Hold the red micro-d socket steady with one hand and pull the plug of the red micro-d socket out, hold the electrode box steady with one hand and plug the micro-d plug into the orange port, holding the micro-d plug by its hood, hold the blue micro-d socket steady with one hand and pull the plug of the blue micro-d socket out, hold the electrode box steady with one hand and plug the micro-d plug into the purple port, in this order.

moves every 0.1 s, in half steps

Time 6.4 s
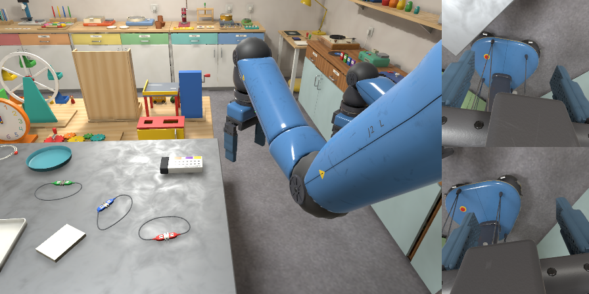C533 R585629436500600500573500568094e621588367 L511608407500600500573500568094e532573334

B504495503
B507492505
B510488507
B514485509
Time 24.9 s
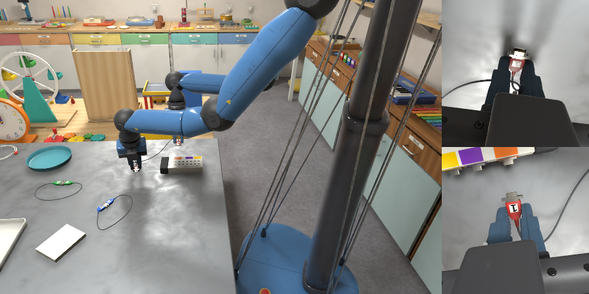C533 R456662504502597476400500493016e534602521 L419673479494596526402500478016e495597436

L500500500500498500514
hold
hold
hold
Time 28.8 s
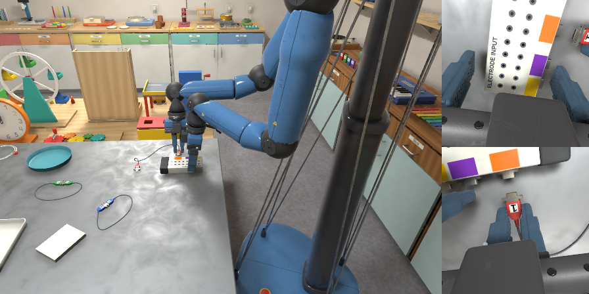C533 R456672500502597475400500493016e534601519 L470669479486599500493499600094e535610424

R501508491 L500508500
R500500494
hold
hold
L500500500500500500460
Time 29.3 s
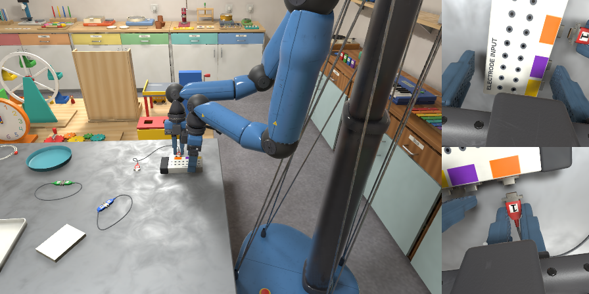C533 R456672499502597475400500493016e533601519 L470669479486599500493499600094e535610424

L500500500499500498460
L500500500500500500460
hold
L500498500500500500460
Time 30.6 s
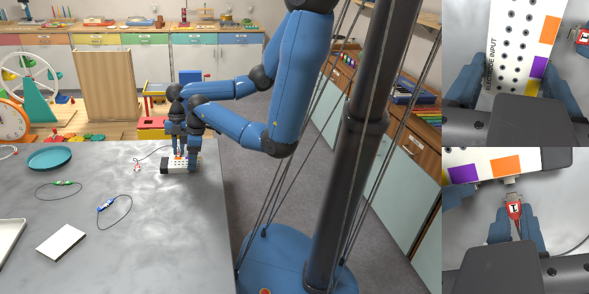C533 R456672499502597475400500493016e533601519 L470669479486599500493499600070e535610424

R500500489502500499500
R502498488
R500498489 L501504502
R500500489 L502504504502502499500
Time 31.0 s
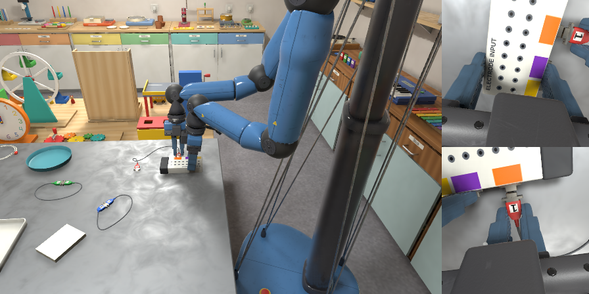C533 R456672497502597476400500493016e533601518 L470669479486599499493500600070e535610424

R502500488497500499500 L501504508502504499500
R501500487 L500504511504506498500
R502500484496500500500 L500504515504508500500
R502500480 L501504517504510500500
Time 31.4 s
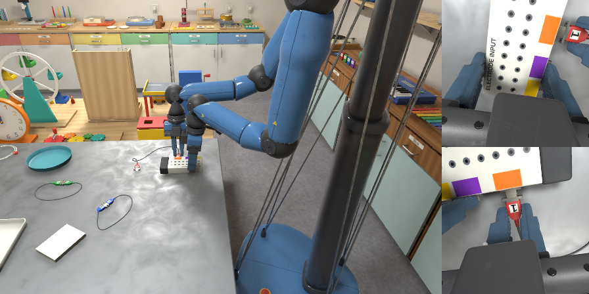C533 R456672495502597476400500493016e533601518 L470669479486599499493500600070e535610424

R502500480 L500504520506510500500
R501500482494498500500 L498504520
hold
R502500488 L500504515506506500500
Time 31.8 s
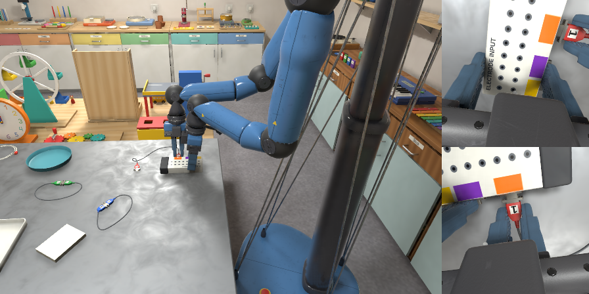C533 R456672495501597476400500493016e533601517 L470669479486599499494500600070e535610424

R500500494497500499500 L499504509504502500500
R500500500 L501504502502500499500
R500502504500500500500 L500504496500498500500
hold
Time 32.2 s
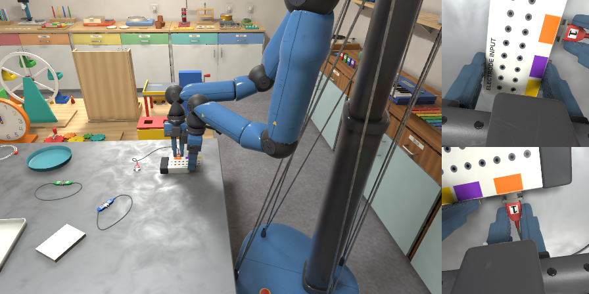C533 R456672495502597475400500493016e533601518 L470669479486599499494500600070e535610424

hold
L501502497
R501500502502500499510 L499500498500498500514
R501500502502500499509 L500500500
hold
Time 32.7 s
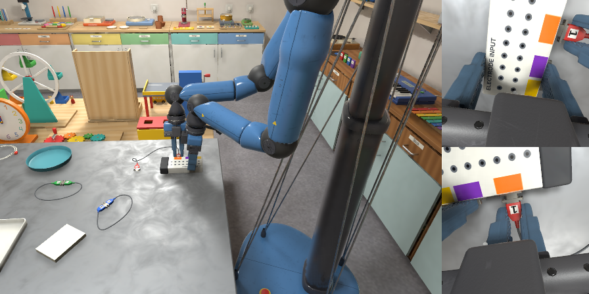C533 R456672495502597475400500493017e533601517 L470669479486599499493500600070e535610424

L500500500502500499500
hold
hold
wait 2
R499484503 L502478499
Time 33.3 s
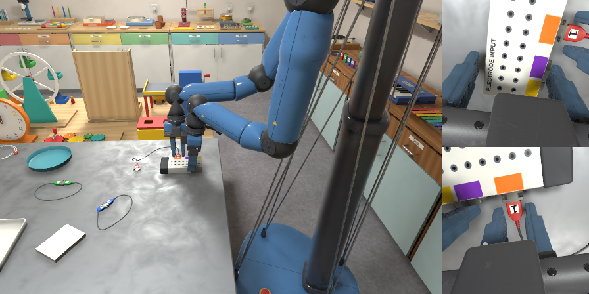C533 R456672495502597476400500493025e533601517 L470669479487599500494499600084e535610424

R498466510500500500509 L498458494498496501460
R489454535 L474454470496484506460
R479450563 L447456440494468511460
R470448584 L431464418492458512500
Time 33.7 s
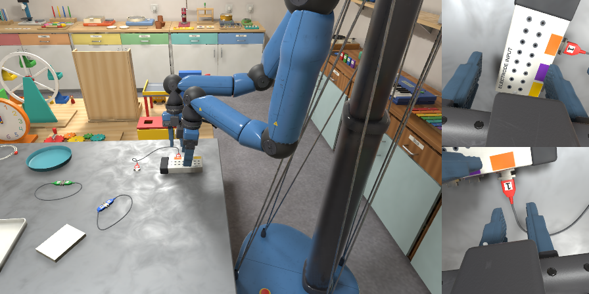C533 R454663503502597476400500493034e532601520 L464660473483598496481501598070e535610424

R473452596 L422470407489454515464
R496468599 L414478404487452516500
R523486592 L410488410487450516500
R552512563 L403502423487454516500
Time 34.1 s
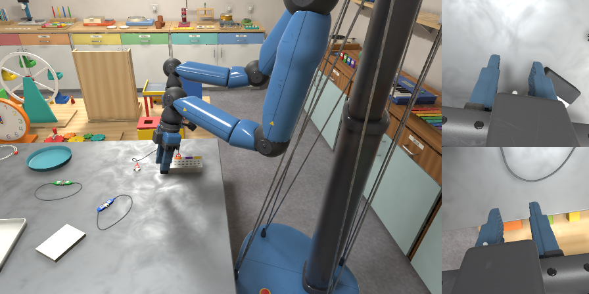C533 R453655524502597476400500493034e531600527 L445655453476595481447504585034e529610426

R569532530 L392510439488458518500
R564534512 L388514445490460517500
R546524507 L387512443489464515500
R523512503 L398510443491468515500
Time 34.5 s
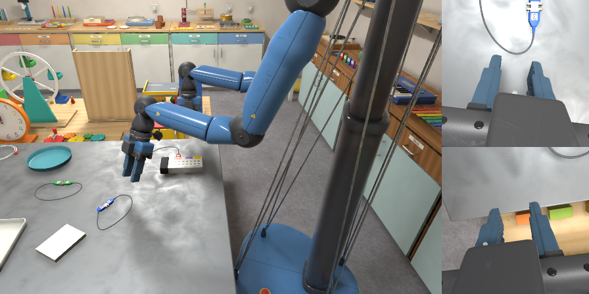C533 R466661528502597476400500493034e543605528 L422658440474590465424503565034e511605431

L413510447492474512500
L446524464495484509500
R502500499 L477534481498494505500
L494524492
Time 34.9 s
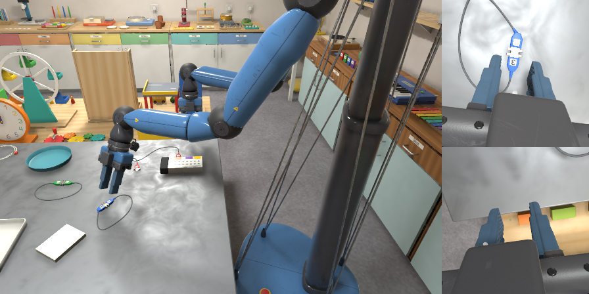C533 R466662528502597476400500493034e544606527 L409663432474587458415500553034e500600432

hold
hold
hold
L496526495
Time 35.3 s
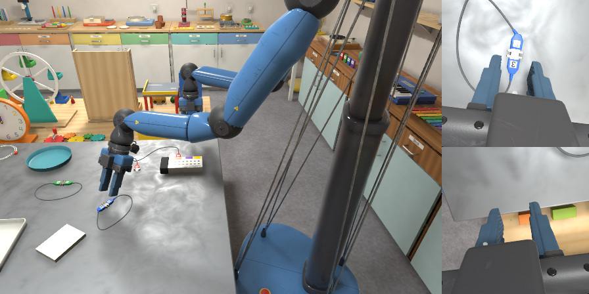C533 R467662528502597476400500493034e544606527 L409664431473587459416500554034e499600432

L494550490498500501500
L496540491
L498518494
L499506498500500500500
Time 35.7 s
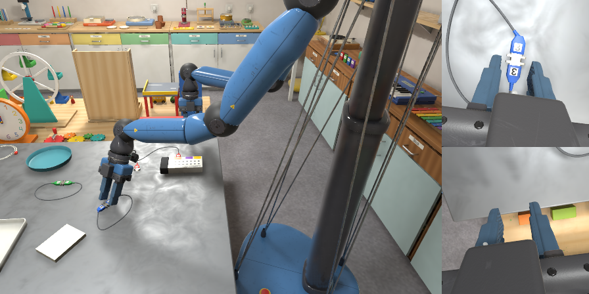C533 R467662528502597476400500493034e544606527 L407672430473586458416500554034e497599432

hold
hold
L500500500500500500466
hold
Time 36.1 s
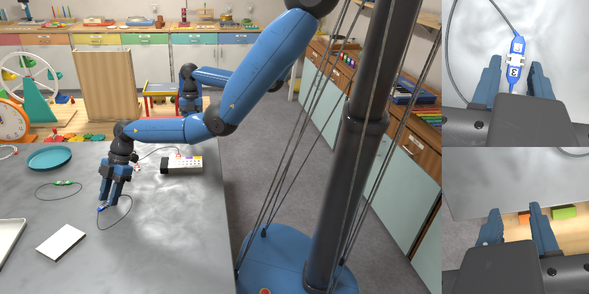C533 R467662528502597476400500493034e544606527 L407673430473586458416500554034e496598432

hold
hold
hold
hold
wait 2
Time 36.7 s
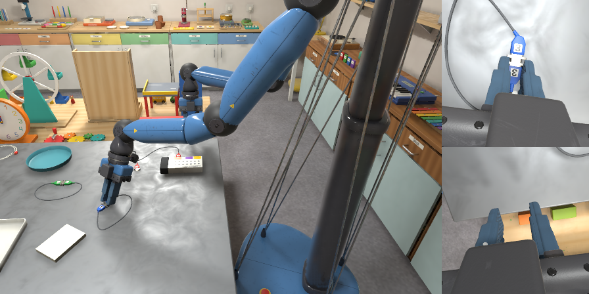C533 R467662528502597476400500493034e544606527 L407673430473586458416500554016e496598432

L501478502500502500500
L500458511499508503500
L503466544497528508500
R497496497501498502500 L508482577493550514500
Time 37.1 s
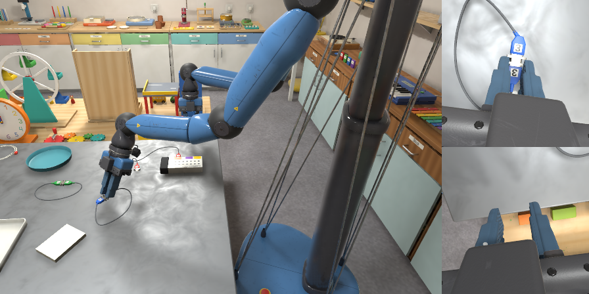C533 R467662528502597476400500493034e544606527 L407667434467585460421498562016e501601432

R477484486503482507500 L515484593489562520500
R454470474508464514500 L522480599490566522500
R434456456514450518500 L530476598488566522500
R422444437516440522500 L537468595486564523500
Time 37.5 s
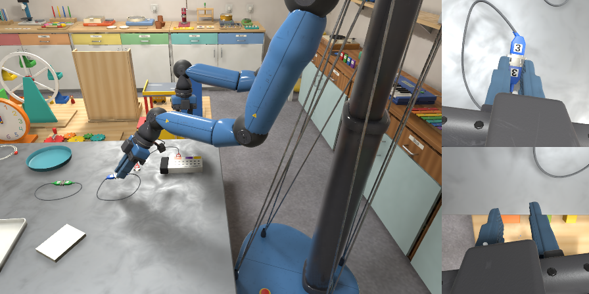C533 R457656523498598482405493469034e538603525 L413662455438575476460496592016e518607431

R420436427516434524500 L546460595487564525500
R425434423516436524500 L554454592487562527500
R431430418516438524500 L558452582487556527500
R439430415517440521500 L555452570488548524500
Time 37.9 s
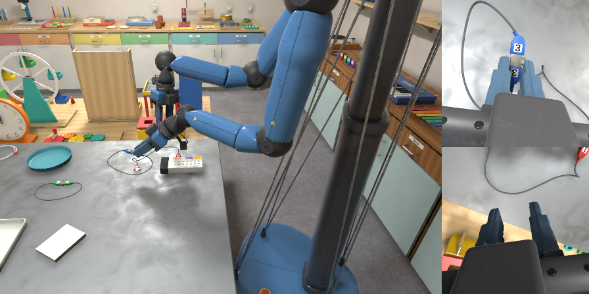C533 R440642506488599492434485426034e526597518 L424652475420560502505503600016e534610424

R444430413517442521500 L546462552491538519500
R451438414515446520500 L532472534493526514500
R461468432512460514500 L516486517497514508500
R470500454508474510500 L504496505
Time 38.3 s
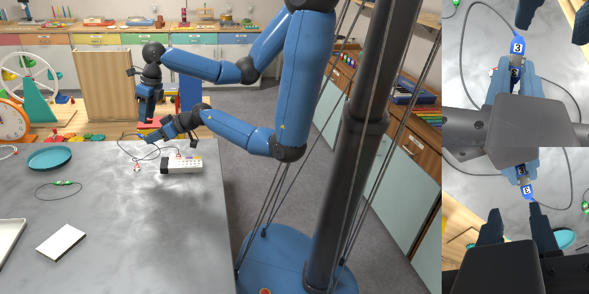C533 R429630488477597497470490405034e518591508 L432646483416551517525510596016e540611419

R483520479502488506500
R491524495
R496516502
hold
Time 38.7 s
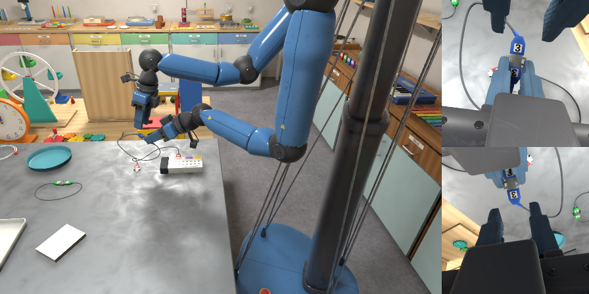C533 R426634486475597497475490404034e518590507 L432646483416551517525510596016e540611419

hold
hold
R496516500500498500500
R491534499
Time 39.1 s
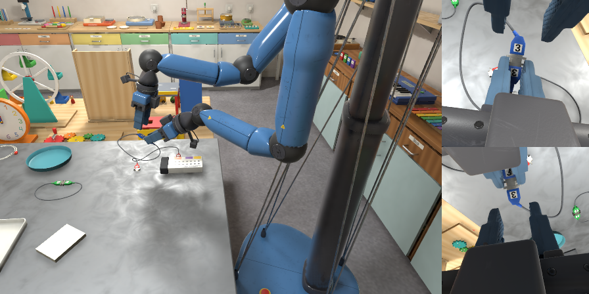C533 R426635485475597496475490404034e517590507 L432646483416551517525510596016e540611419

R488538498500498500500
R488534498
R493524499
R497514499501500502500
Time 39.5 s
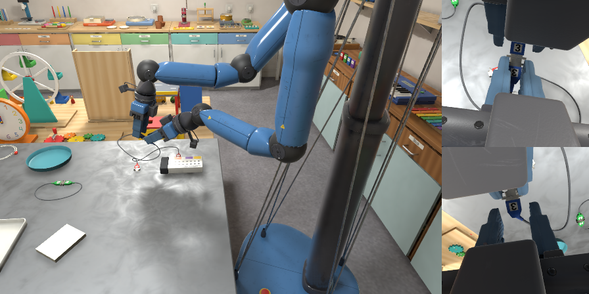C533 R424643485475597496476490403034e516589507 L432646483416551517525510596016e540611419

R500506500
hold
hold
R500498500500500500466
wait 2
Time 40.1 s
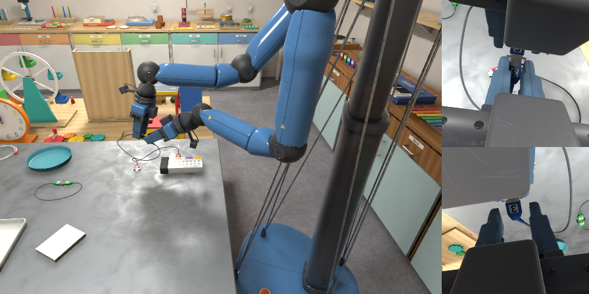C533 R424643485474597497476490403034e516589507 L432646483416551517525510596016e540611419

hold
hold
hold
hold
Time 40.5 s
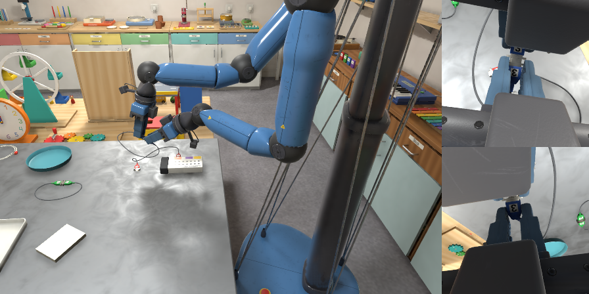C533 R424643485474597497476490403017e516589507 L432646483416551517525510596016e540611419

hold
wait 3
R498498501
R494496502
R490494502
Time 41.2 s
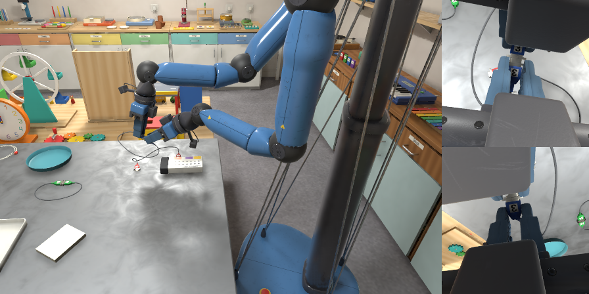C533 R423643485475597497476491403016e516588507 L431646483416551517525510596016e540611419

R486492504
R483490505
R478486505
R473482507
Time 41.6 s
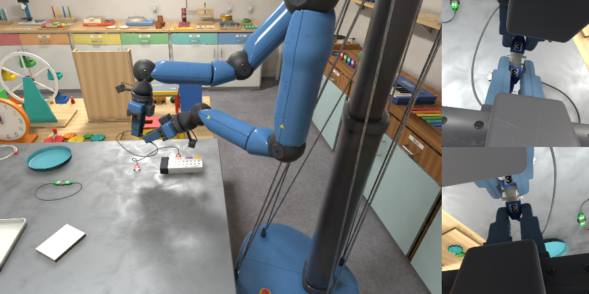C533 R421642486476597497477491403016e513586507 L431646483415550517525510596016e539611420

R471482508
R489494505
hold
R500498500
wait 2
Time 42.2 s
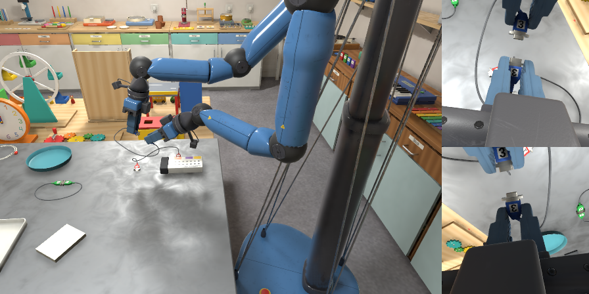C533 R418640487474597497476490403016e511584507 L432646483416551517525510596016e540611419

hold
R507502523495516493500
R517504545489532489500 L497502499499500498500
R524506564483544485500 L480518493494502490500
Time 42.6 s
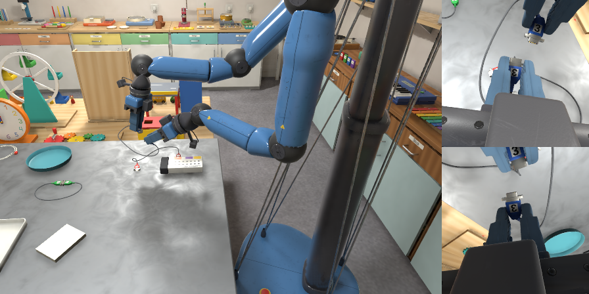C533 R420641493479598495460487409016e511585510 L431647483417553517526510596016e540611419

R533508575480554482500 L459534485488504481500
R543514573478560479500 L439544478485510474500
R554522557480560478500 L427550476484516468500
R572538533483556479500 L421552498490524465500
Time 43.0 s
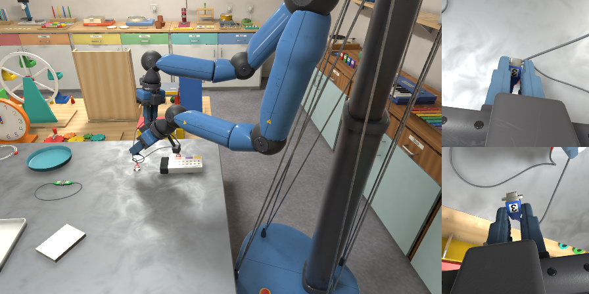C533 R431645507489598486423483439016e516590519 L417658479431571517537514592016e528610427

R589552511484552478500 L425550527494530466500
R596554497487548479500 L438540559499532466500
R595550489488542481500 L454532578502532469500
R590546488490538480500 L472528564502524480500
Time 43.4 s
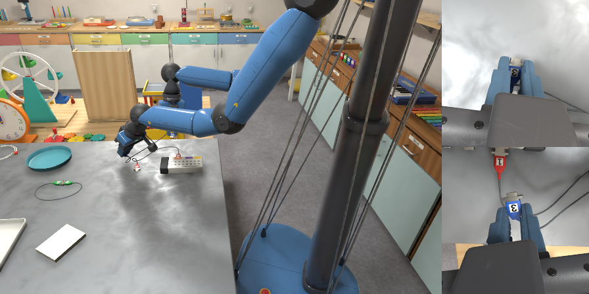C533 R452656506497598478405491471016e532600521 L404667492455584530560503580016e502600438

R585538491490536482500 L489528535502512488500
R572528490494528485500 L499526513
R553518491495520489500 L503520503502502499500
R526508496498510494500 L502512499
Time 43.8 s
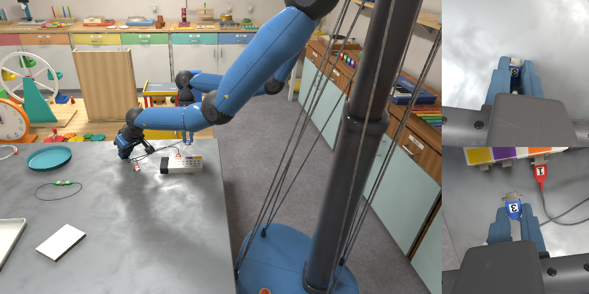C533 R466662504502596474400500491016e544606521 L403672495459585533563500578016e494595442

R508502499
hold
hold
hold
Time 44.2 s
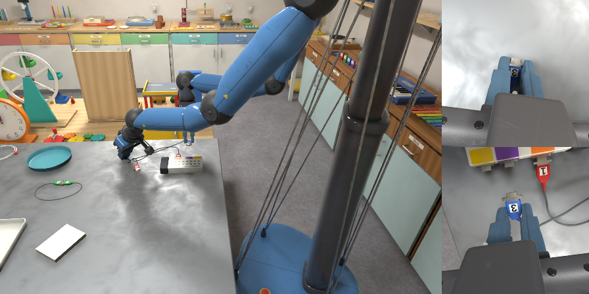C533 R466662504502596474400500491016e544606521 L403672495459585533563500578016e494595442

L503498501500500500514
hold
L500500500498500501500
hold
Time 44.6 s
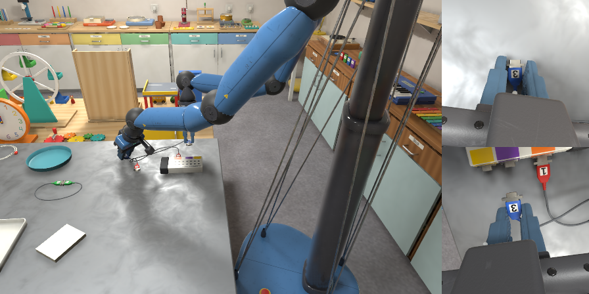C533 R466662504502596474400500491016e544606521 L403672495459585532563501578030e494595442

hold
hold
hold
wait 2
L504482498
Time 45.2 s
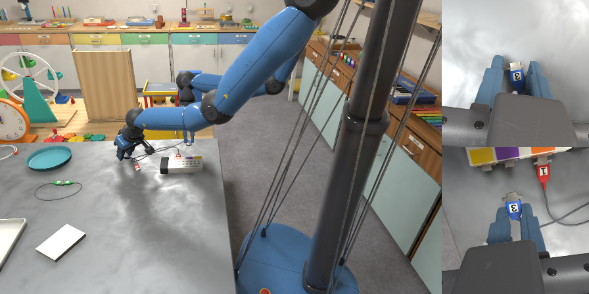C533 R466662504502596474400500491016e544606521 L403672495459585532563501578030e494595442

R501502502 L511466495501498497540
L540456492501488482540
R500502500 L573456487501474465540
L600460480496464454540
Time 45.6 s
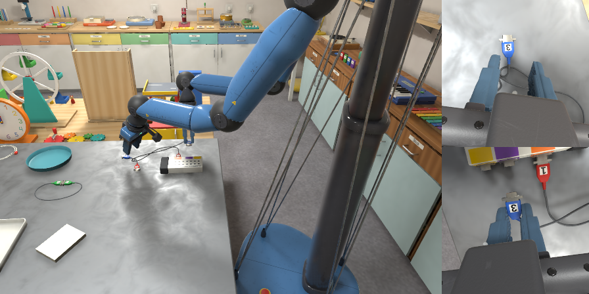C533 R466662504502596474400500491016e544606521 L414662492471592527551491586044e501599440

R500502500 L616466471491456447540
L623480462485450448540
R501502502 L623494457481448449529
L614502457477452455500
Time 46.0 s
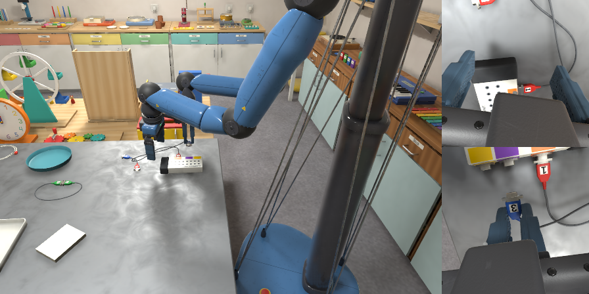C533 R466663504502596474400500491016e544606521 L441659484500599510512490599094e509603437

R500502500500502500500 L600508460476458462500
L566522472484472476500
L533532486491486489500
L513524495
